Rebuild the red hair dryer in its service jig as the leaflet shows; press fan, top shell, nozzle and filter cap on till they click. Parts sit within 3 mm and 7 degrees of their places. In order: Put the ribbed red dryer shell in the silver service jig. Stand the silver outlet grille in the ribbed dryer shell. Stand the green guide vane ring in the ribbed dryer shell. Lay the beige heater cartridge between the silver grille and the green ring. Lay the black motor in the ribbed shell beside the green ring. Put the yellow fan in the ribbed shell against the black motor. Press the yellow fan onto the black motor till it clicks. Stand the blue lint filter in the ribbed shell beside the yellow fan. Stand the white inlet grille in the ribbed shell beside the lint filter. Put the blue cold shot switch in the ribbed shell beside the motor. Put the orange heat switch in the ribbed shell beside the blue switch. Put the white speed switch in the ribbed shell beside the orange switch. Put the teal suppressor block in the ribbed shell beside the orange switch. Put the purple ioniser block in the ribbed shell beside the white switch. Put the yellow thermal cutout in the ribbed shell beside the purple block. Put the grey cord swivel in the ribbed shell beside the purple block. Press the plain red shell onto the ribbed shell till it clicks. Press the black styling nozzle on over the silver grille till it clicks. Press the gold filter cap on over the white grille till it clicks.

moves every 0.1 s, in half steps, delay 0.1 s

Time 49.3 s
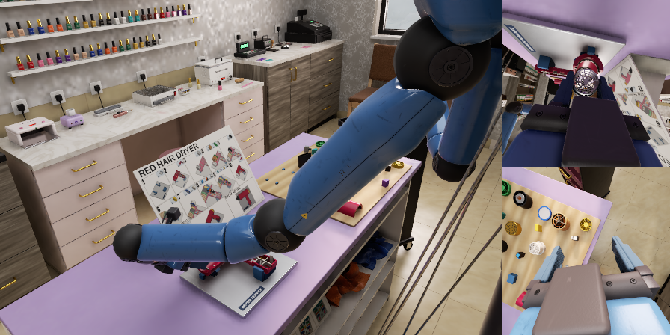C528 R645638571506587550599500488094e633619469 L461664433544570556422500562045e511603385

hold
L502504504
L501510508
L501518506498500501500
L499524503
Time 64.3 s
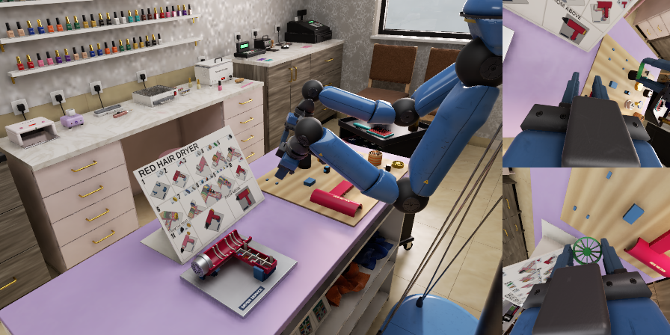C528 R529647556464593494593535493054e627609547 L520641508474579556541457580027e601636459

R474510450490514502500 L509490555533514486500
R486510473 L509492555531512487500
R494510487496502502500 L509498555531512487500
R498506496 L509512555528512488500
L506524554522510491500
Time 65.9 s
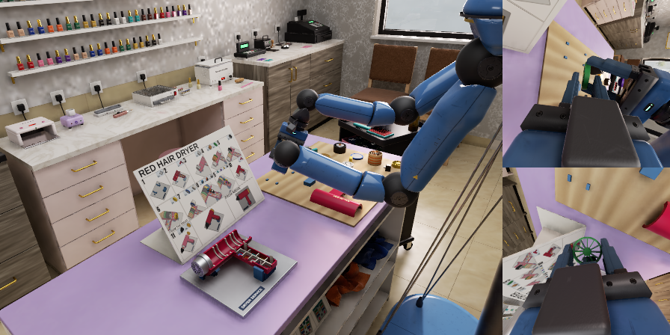C528 R522650543461592490591536480054e624606542 L522647538499553585541423548027e597634463

hold
hold
hold
hold
hold
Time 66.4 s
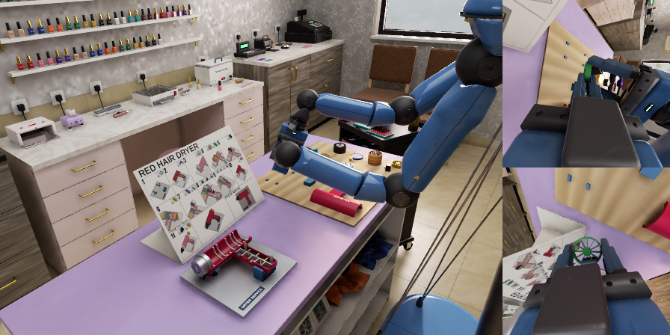C528 R522650543461592490591536480054e624606542 L522647538498552585540422548009e597634463

hold
hold
R500498500500500500514
hold
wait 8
R510480502 L502488484
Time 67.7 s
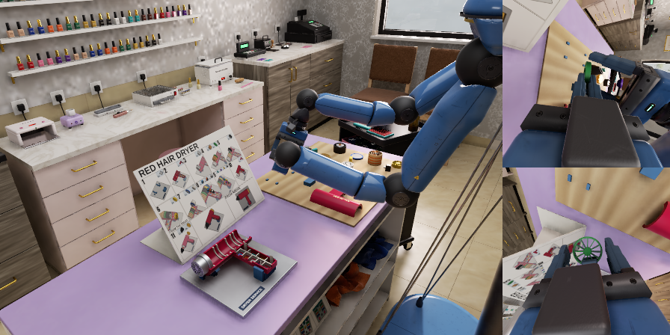C528 R522650543462592490591536480068e624606543 L522647538498552585540422549009e597634463

R523460508502500499500 L498478466499500503500
R544452527508492499500 L484466444495502509500
R566456548514484498500 L468462425487504516500
R587472569520478496500 L452474408476506519500
R599488584525474493500 L438490396466506517500
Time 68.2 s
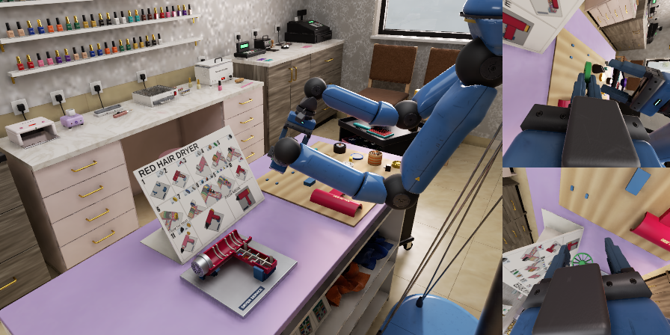C528 R531641549462592493592537487068e629611544 L519641526496556583545427551009e595634460

R605498588527470493500 L431500390460506513500
R605502588528470494500 L432504388455506511500
R603506586528472494500 L433508385454504509500
R603508586527472493500 L433510385453504507500
R605512588527472493500 L433514385452504505500
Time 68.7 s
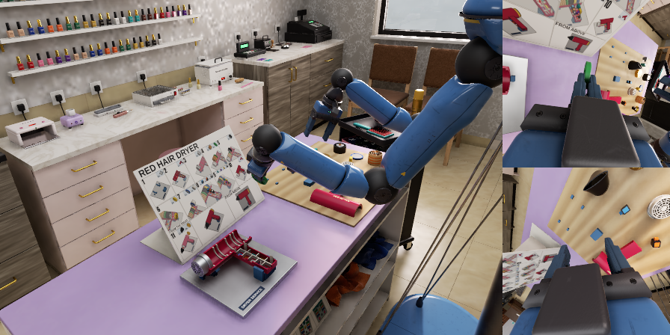C528 R559639572466594507593532520068e646625550 L501641497491581558556456570009e579626457

R605514588528472494500 L433516385451504504500
R603518588528472494500 L434520387453504503500
R601520587527472493500 L438522392456504499500
R600526585529472492500 L447526401460504498500
R599532584528472494500 L455530417465504495500
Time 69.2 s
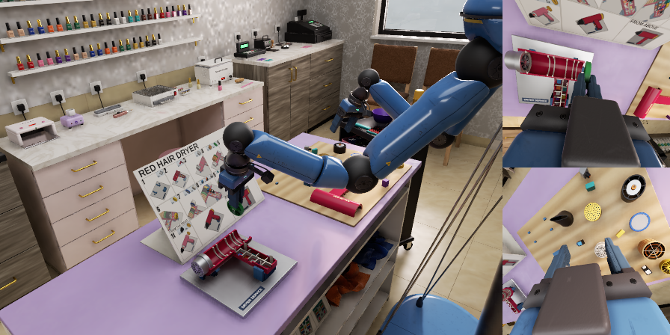C528 R587643595467592522584519550068e665634552 L483646466492597521560488579009e564615453

R593538580526474495500 L466536436475504491500
R583542571524478494500 L477538456483504490500
R561544550517484495500 L487534475489502494500
R537542530510490498500 L496530491495502498500
R518532516506494499500 L500522500499500498500
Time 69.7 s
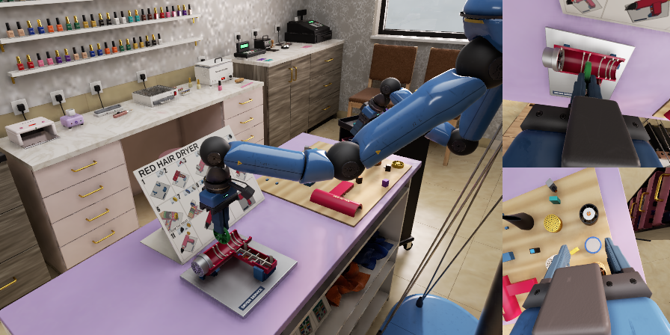C528 R610654614464587533571502570068e683639547 L475655451499600500562500578009e555605452

R507518506 L500514500
R503508501 L498506501
hold
hold
hold
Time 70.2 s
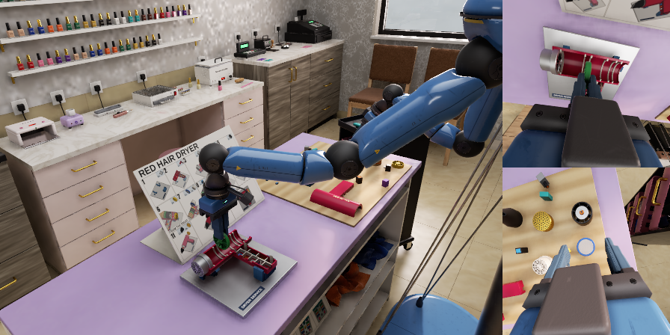C528 R612658617464586535569500572068e686639545 L475659451500600500562500578009e555605452

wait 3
L500508500500502500500
L497516499
L497520499
L500522500
L500520500
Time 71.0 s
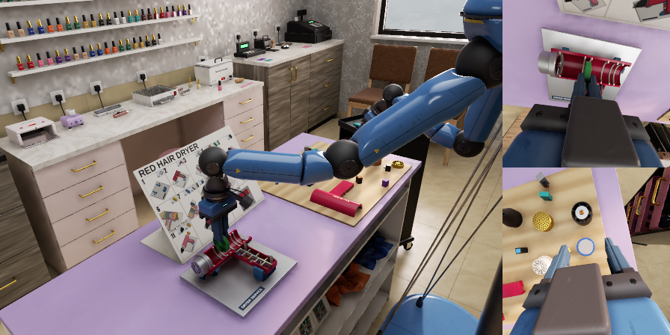C528 R612658616464586535569500572068e686639545 L475662451500600500563500578009e555604452

L500516500
L500512500
L500512500
L500510500
L500506500
